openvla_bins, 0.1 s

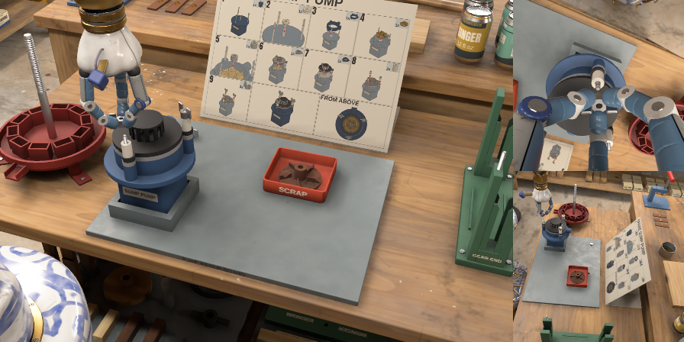R -205 -81 894, 1 78 62, -89 -28 36, 11, tips 0 -12 146, 11 6 146, -13 7 146. Base. Camera 1530, 1 -79 -62

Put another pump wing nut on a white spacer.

128 129 128 128 128 128 0 128 128 128 128 128 128 128 128 128 128 128 128
